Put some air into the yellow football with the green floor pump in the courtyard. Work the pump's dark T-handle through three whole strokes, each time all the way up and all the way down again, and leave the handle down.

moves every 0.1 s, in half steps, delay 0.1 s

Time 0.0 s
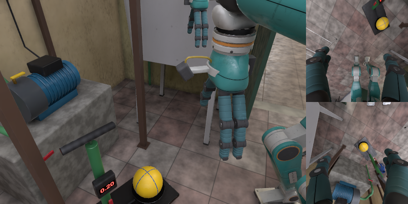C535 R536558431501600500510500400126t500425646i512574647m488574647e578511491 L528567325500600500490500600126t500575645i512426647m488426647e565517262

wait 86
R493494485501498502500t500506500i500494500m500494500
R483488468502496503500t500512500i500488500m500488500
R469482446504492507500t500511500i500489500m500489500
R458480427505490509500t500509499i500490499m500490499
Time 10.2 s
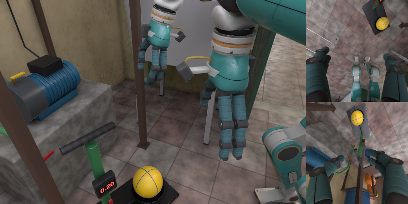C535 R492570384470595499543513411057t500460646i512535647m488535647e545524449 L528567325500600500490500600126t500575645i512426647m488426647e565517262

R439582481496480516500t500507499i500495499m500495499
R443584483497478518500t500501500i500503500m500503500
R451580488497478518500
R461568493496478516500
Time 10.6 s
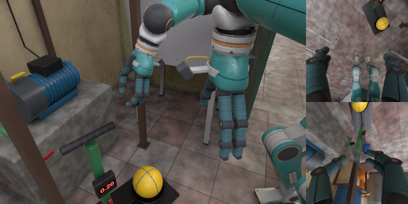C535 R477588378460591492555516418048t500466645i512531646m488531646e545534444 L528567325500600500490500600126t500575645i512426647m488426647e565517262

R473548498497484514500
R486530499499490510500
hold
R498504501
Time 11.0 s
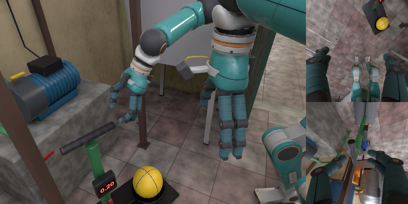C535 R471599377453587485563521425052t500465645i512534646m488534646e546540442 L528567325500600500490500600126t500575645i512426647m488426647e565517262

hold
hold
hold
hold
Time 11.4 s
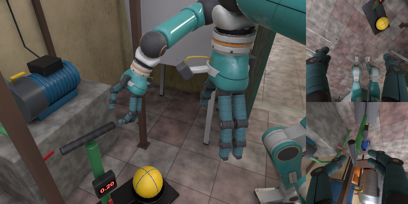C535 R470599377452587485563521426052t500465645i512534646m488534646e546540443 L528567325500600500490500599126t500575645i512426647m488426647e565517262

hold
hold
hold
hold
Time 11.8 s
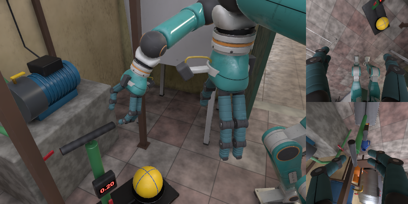C535 R470599377453587485563521425052t500465645i512534646m488534646e546540443 L528567325500600500490500599126t500575645i512426647m488426647e565517262

hold
hold
hold
hold
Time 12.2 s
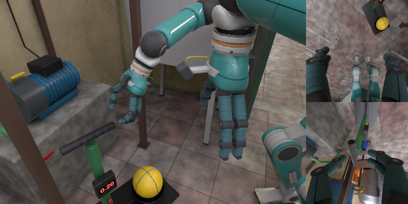C535 R470599377453587485563521425052t500465645i512534646m488534646e546540443 L528567325500600500490500600126t500575645i512426647m488426647e565517262

hold
hold
hold
hold
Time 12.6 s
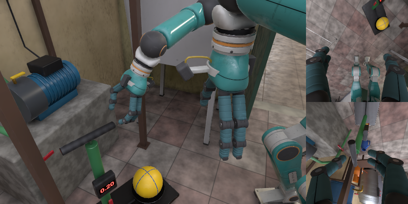C535 R470599377453587485563521425052t500465645i512534646m488534646e546540443 L528567325500600500490500600126t500575645i512426647m488426647e565517262

hold
hold
hold
hold
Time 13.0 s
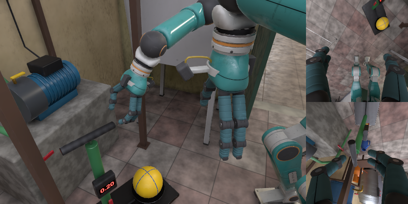C535 R470599377453587485563521425052t500465645i512534646m488534646e546540443 L528567325500600500490500600126t500575645i512426647m488426647e565517262

hold
hold
hold
hold
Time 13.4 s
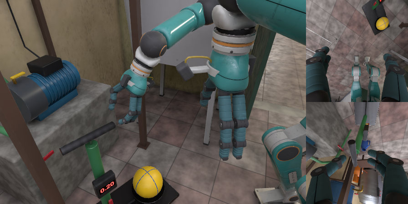C535 R470599377453587485563521425052t500465645i512534646m488534646e546540443 L528567325500600500490500600126t500575645i512426647m488426647e565517262

hold
hold
hold
hold
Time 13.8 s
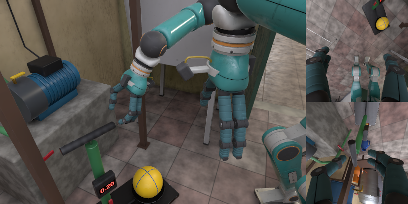C535 R470599377453587485563521425052t500465645i512534646m488534646e546540443 L528567325500600500490500600126t500575645i512426647m488426647e565517262

hold
hold
hold
hold
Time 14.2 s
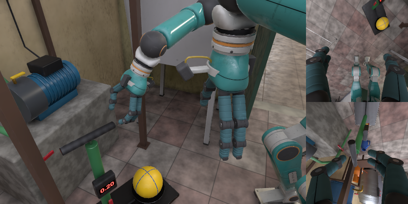C535 R470599377453587485563521425052t500465645i512534646m488534646e546540443 L528567325500600500490500600126t500575645i512426647m488426647e565517262

hold
hold
hold
hold
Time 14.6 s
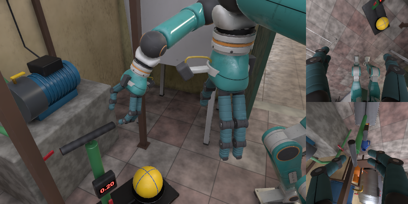C535 R470599377453587485563521425052t500465645i512534646m488534646e546540443 L528567325500600500490500600126t500575645i512426647m488426647e565517262

hold
hold
hold
hold
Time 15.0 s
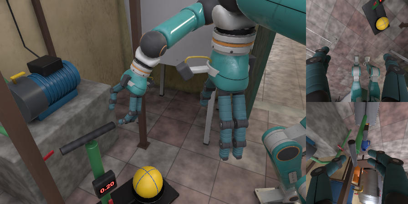C535 R470599377453587485563521425052t500465645i512534646m488534646e546540443 L528567325500600500490500600126t500575645i512426647m488426647e565517262

R487512501t500505500i500495500m500495500
R472524501
R464534499
R460540499t500504500i500496500m500496500
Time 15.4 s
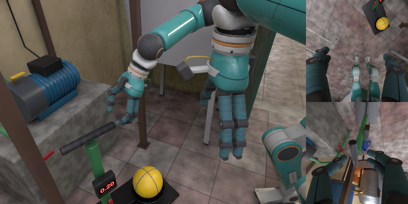C535 R468602377453587484563521425045t500468645i512531646m488531646e546541440 L528567325500600500490500599126t500575645i512426647m488426647e565517262

R463544497501500502500t500502500i500499500m500499500
R467544496t500512497i500491498m500491498
R476534496t500503500i500498500m500498500
R485522495t500513497i500490498m500490498
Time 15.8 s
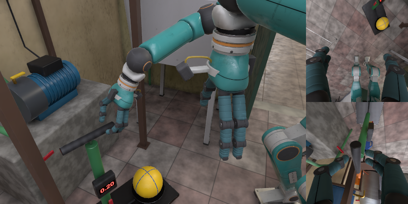C535 R459611376453587485563521426036t500474645i512526646m488526646e546545429 L528567325500600500490500600126t500575645i512426647m488426647e565517262

R493510497t500496501i500502501m500502501
hold
Rt500492502
Rt500497501
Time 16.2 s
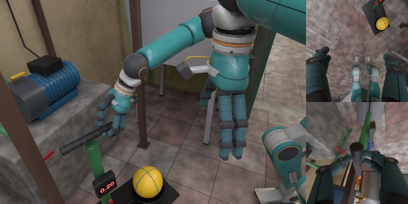C535 R457614376452586485563521425031t500476644i512524646m488524646e546546425 L528567325500600500490500600126t500575645i512426647m488426647e565517262

hold
hold
hold
hold
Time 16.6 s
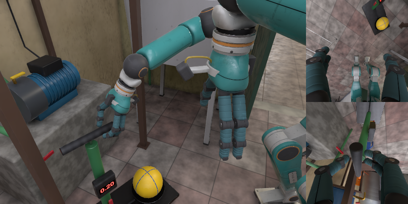C535 R457614376452586485563522425036t500473645i512526646m488526646e546546425 L528567325500600500490500600126t500575645i512426647m488426647e565517262

hold
hold
hold
hold
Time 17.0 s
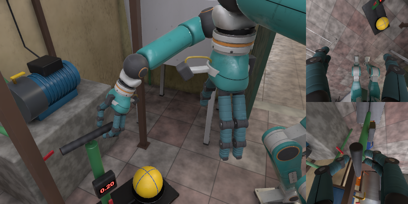C535 R457614376452586485563522425036t500473645i512526646m488526646e546546425 L528567325500600500490500599126t500575645i512426647m488426647e565517262

hold
hold
hold
hold
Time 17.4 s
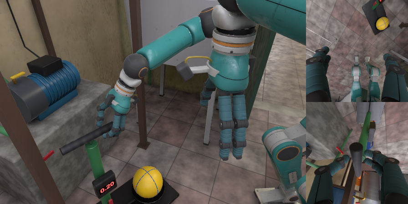C535 R457614376452586485563522425036t500473645i512526646m488526646e546546425 L528567325500600500490500599126t500575645i512426647m488426647e565517262

hold
hold
hold
hold
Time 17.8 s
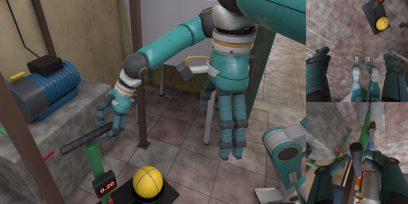C535 R457614376452586485563522425036t500473645i512526646m488526646e546546425 L528567325500600500490500599126t500575645i512426647m488426647e565517262

hold
Rt500505500i500496500m500496500
R498498501
Rt500505500i500496500m500496500
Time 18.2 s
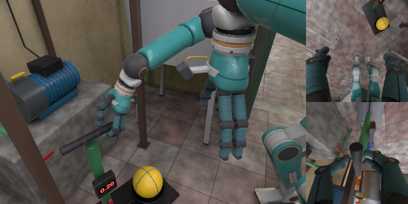C535 R457614376452586485563522425034t500474645i512525646m488525646e546546425 L528567325500600500490500599126t500575645i512426647m488426647e565517262

R500498500t500505500i500496500m500496500
Rt500505500i500496500m500496500
Rt500505500i500496500m500496500
Rt500501500i500499500m500500501
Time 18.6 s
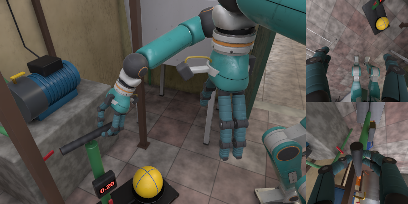C535 R457614376452586485563522425023t500480646i512520646m488520646e546546425 L528567325500600500490500599126t500575645i512426647m488426647e565517262

Rt500511495i500491497m500492497
Rt500523489i500482493m500482493
Rt500530483i500476489m500476489
Rt500529484i500477490m500477490
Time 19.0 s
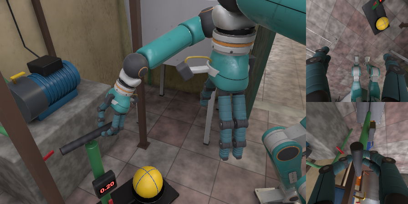C535 R457614376452586485563522425019t500482645i512519646m488519646e546546425 L528567325500600500490500600126t500575645i512426647m488426647e565517262

Ri500477490
R500492500
R500476500
R500452500
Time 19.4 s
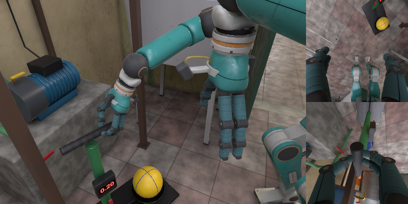C535 R457614376452587484563521425018t500483644i512519646m488518646e546546425 L528567325500600500490500600126t500575645i512426647m488426647e565517262

R500422500
R500400500
R500388500e487444524
R500384500e486438520
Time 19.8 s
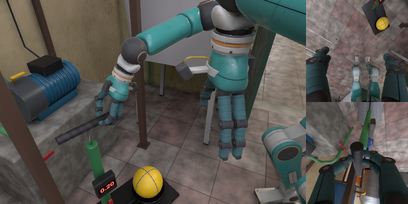C535 R457600376452587485563522426018t500483644i512519646m488518646e544540430 L527567325500600500490500600126t500575645i512426647m488426647e565517262

R500384500
R500388500
R500388500
R500392500500502500500
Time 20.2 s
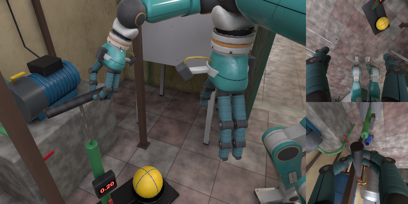C535 R457576376452587484563522426018t500483644i512519646m488518646e542528434 L527567325500600500490500599126t500575645i512426647m488426647e565517262

R500402500
R500420500
R498442501
R498462501
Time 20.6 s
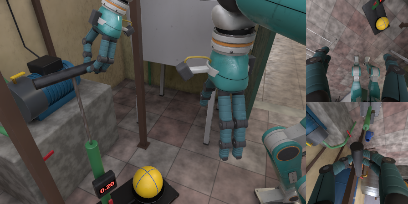C535 R458556376453587484563521425018t500483644i512519646m488518646e541518433 L528567325500600500490500600126t500575645i512426647m488426647e565517262

R500478500
R500496500
R500514500
R500540500
